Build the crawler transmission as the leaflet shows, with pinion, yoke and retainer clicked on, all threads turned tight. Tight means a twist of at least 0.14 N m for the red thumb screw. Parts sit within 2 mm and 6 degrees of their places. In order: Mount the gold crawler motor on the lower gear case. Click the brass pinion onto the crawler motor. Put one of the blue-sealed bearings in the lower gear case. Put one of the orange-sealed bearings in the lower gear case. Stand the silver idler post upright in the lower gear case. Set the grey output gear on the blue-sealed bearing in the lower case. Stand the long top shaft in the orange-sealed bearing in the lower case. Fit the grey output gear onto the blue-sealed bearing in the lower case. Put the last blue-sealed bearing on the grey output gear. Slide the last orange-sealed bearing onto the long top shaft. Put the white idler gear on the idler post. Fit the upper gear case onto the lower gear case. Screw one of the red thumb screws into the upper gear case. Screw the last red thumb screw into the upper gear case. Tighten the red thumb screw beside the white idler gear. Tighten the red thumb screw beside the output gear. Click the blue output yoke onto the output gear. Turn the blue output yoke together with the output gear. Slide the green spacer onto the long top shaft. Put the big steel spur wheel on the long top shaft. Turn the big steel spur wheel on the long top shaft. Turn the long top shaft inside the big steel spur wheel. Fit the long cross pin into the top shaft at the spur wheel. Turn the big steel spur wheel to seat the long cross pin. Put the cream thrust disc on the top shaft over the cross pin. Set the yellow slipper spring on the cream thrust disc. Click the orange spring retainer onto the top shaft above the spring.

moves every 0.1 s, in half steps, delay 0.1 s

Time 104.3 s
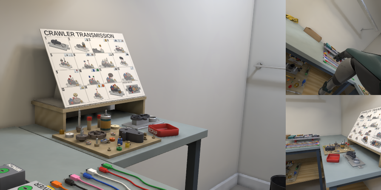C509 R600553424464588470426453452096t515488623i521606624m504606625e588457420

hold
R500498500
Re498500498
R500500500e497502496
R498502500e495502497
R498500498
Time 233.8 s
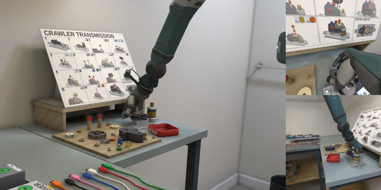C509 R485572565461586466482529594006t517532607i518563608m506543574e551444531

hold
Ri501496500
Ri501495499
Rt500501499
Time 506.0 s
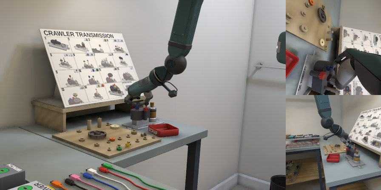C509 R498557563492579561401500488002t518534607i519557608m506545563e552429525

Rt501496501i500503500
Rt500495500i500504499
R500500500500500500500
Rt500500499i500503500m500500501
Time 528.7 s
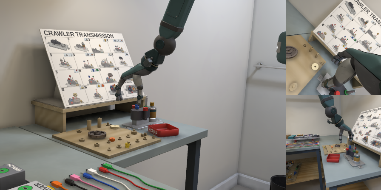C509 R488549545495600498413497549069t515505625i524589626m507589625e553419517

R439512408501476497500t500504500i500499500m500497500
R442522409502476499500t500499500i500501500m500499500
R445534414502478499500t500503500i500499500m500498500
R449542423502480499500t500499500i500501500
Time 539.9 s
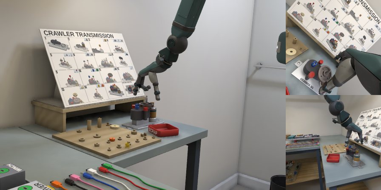C509 R507548572498600501423498564070t515489623i516605624m506544581e563418530

Rm500499494
Rm500500495
hold
Rt500502501i500498501
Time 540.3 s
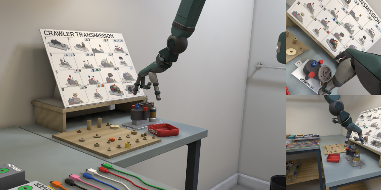C509 R507548572498600501423498564072t515488623i516606623m506543574e563418530

Rt500515501i499482499
Rt500516500
Rt500513498i500486495
Rt500509493i501487484
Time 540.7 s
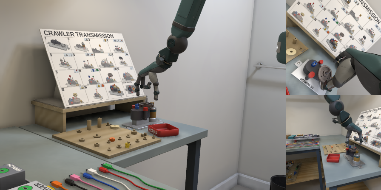C509 R507548572498600501423498564047t515504623i515587622m506543574e563418530

Rt500511485i501489485
Rt500510485i501491489
Rt501511489i501491497
Rt501511496i501495500
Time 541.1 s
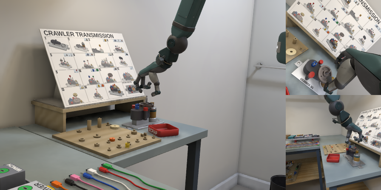C509 R507548572498600501423498564027t516516608i516574608m506543574e563418530

Rt501510498i500495500
Ri500498500
Rt500498499i501497499
Rt500498500i500497500
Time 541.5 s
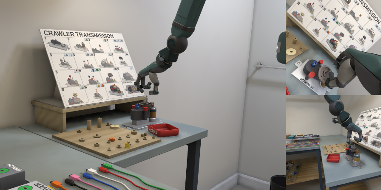C509 R507548572498600501423498564015t517525606i517569607m506543574e563418530

Rt500501500
hold
Rt500501500
Rt501503499i501495498m500500499
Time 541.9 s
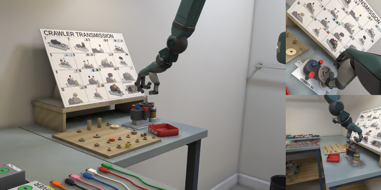C509 R507548572498600501423498564014t517526606i517567608m506543574e563418530

R500508500501498497500t500501500i500499500m500501500
R501520502503494496500t500503499i500497499m500500499
R501530502504490495500t500500501i499502501m500500501
R501532502506490494500m500500501
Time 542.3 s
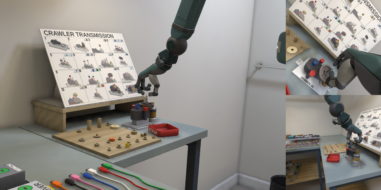C509 R507552573501600503421499561010t517528606i518564607m506543573e562420531

R500530500505490493500
R502526499503492494500i500501500
R500518500503494496500
hold
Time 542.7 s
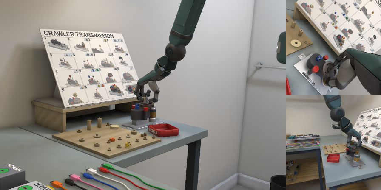C509 R507557573504600506418500557012t517528607i517566608m506543574e560425533

hold
Rt500501500i500499500
Rt500505500i500495500
hold
Ri501495500
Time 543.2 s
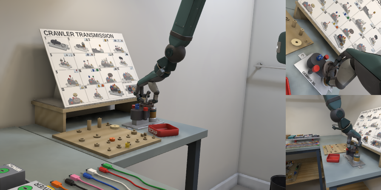C509 R507557573504600506417500556008t517531607i518563608m506543574e560425533

Rt500498500i500499500
Rt500500499i500498499m500500499
Rt501503498i501496498m500500497
Rt501505498i501495498
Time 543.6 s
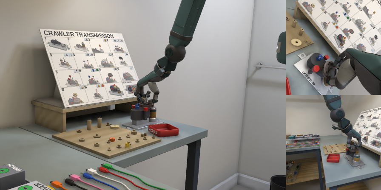C509 R507557573504600506417500556008t517530607i518562608m506543573e560425533

Ri501494498m500500497
R502500499497508504500t501506497m500500497
R503500501489518508500i501493497m500500497
R503500501483528511500m500500497
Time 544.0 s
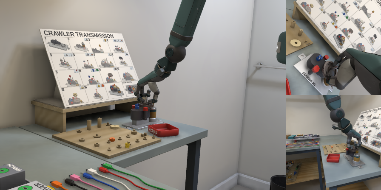C509 R507557573502600503421500561007t518530607i518562608m506543569e560425533

R501500502484530513500t500506497m500500497
R501500502485530515500
R504502503486530517500m500500497
R504502503486530517500
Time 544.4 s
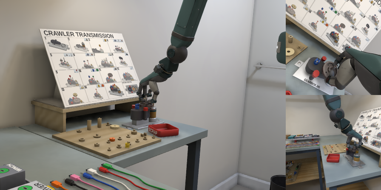C509 R507557573491599492436500577007t518530607i518562608m506544566e561425534

R503502501487528518500
R502502499487528518500m500501498
R504502498488528520500
R503502501488526520500
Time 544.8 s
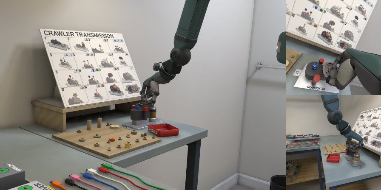C509 R507557572475596487453500588008t518530607i518562608m506544563e561426534

R503502501491526521500
R503502501490526524500
R504502500491524525500
R503502501493524524500
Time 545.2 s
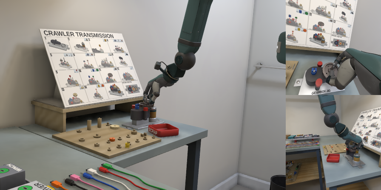C509 R507557572458590487470500595008t518530607i518562608m506545563e561428535

R504502498494522526500
R502502499494522526500
R502504499495520528500
R502502499496514522500
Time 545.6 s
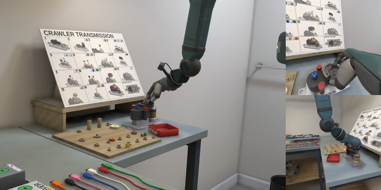C509 R507557572440579491485500599008t518531607i518562608m506545563e560432537

R502502499
hold
R500500500500500500500
hold
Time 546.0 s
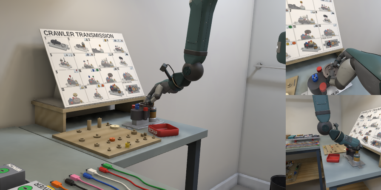C509 R507557572435576492488500599008t518531607i518562608m506545563e560433537

Rt500505498
Rt500502499i501497499
Rt500499500i500501500
Rt500497500i500503500
Rt500496501i499504500
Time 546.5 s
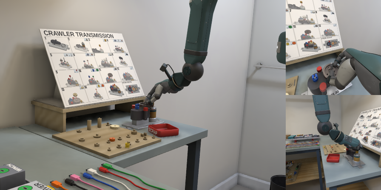C509 R507557572436576492488500599009t518530607i518563608m506545563e559433537

Rt500498500m500499503
Rm500499507
R500500500503498496500i500501499m500498507
R498500501506492490500i500500499m500500506
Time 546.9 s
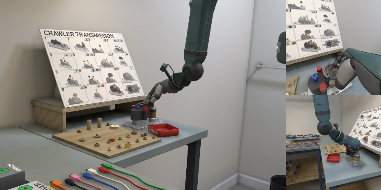C509 R507557572436577492487500599012t518527607i517566608m506543569e560433537

R498498501509486484500m500500505
R498498501512482480500
R498498501514478479500
R497498499515476476500m500501501
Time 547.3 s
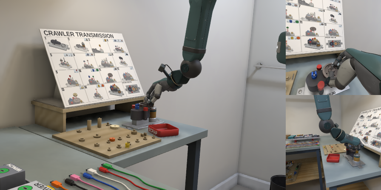C509 R507557573448585491475494597012t518527607i517566608m506543574e560430536

R497498499515476476500
R497498499515474476500
R498496501515474476500
R498498501514474475500
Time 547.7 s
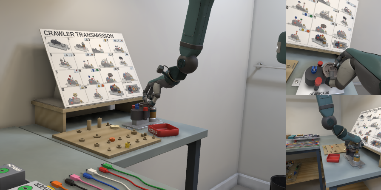C509 R507557573465593493457490590012t518527607i517566608m506544574e560428535

R497498499514472475500
R496498497515472476500
R495498498514472479500
R496498500513472477500
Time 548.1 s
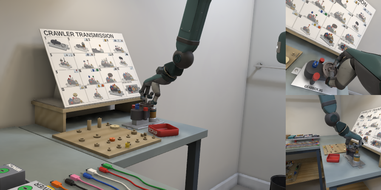C509 R507557573482598497438491578012t518527607i517566608m506544574e560426534

R497500499513472477500
R497500499511472478500
R497500499512474480500
R499498498511476483500
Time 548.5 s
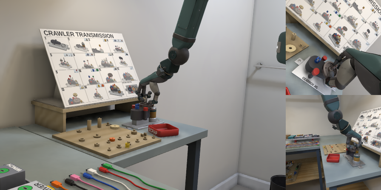C509 R507557573498600504423496563012t518527607i517566608m506544574e560425533

R499500498509480486500
R497500499506484490500
R498500501503490494500
R500500500
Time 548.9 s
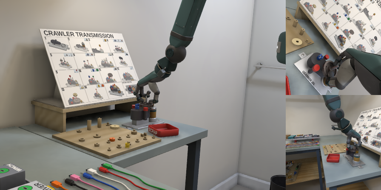C509 R507557573505600509416500554012t518527607i517566608m506544574e560425532

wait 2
Rt500501500i500499500
Rt500505500i501495500
hold
Ri500495500
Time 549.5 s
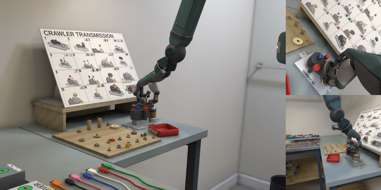C509 R507557573505599509415500553008t518531607i518563608m506544574e560425532

Rt500499500i500499500
R500500500t500500499i500498499m500500499
Rt501502498i501496498m500500497
Rt500502498i500497498
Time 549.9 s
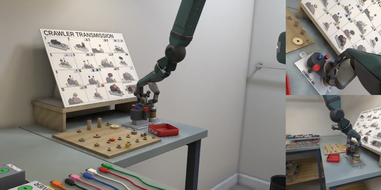C509 R507557573505600509415500553008t518530607i518562608m506544573e560425532

Rt500504498i501495498m500500497
R500500500496506502500t500505498m500500497
R501500502489516506500i501494498m500500497
R501500502485524510500t500506497m500500497
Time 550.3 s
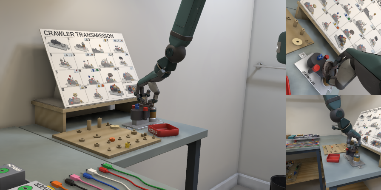C509 R507557573504600505418500558008t518530607i518562608m506544569e560425533

R503500501486526512500
R503500501486526512500i501494497m500500497
R503500501486526512500
R504500503487526514500i501493497m500500497
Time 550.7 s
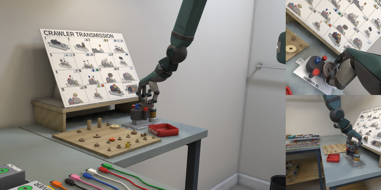C509 R507557572495600495431500572007t518531607i518562608m506544566e560425533

R504500503487526514500
R503500501488526516500
R502502499488526516500m500501498
R502502499492518511500
